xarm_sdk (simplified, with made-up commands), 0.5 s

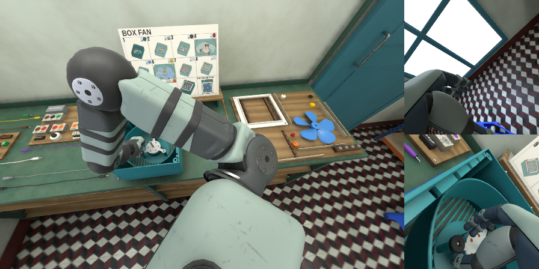R 472 -138 76, 0 0 -100, 60 -80 0, 36, tips 11 15 104, 20 64 106, 5 64 106, -8 34 54. L 141 589 169, 0 0 -100, -63 -78 0, 81, tips 13 10 103, 18 -89 104, 3 -89 105, -11 -90 102. Base. Head -57 57. Camera 91 -56 639, 29 -46 -84, -84 -54 0
right.set_servo_cartesian([471.8, -138.3, 75.5, -179.9, -0.2, 37.0])
right.set_gripper_position(381)
right.move_thumb(11.2, 14.9, 104.4)
right.move_index(20.2, 63.6, 105.6)
right.move_middle(5.4, 63.7, 105.5)
right.move_ring(-8.1, 33.6, 53.5)
left.set_servo_cartesian([140.6, 588.9, 168.7, 179.9, -0.1, -38.9])
left.set_gripper_position(850)
left.move_thumb(12.6, 10.3, 103.3)
left.move_index(17.7, -89.0, 104.3)
left.move_middle(3.4, -89.5, 105.3)
left.move_ring(-10.6, -90.1, 102.1)
base.move(0.0, 0.0, 0.0)
head.move(-57.3, 57.2)

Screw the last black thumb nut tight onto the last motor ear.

right.set_servo_cartesian([471.9, -138.0, 105.8, -179.9, -0.2, 37.0])
right.set_gripper_position(203)
right.move_thumb(12.8, 23.4, 103.3)
right.move_index(19.7, 59.0, 105.1)
right.move_middle(5.4, 59.2, 104.5)
right.move_ring(-8.1, 34.1, 55.2)
left.set_servo_cartesian([140.8, 588.9, 168.8, 179.9, -0.1, -38.9])
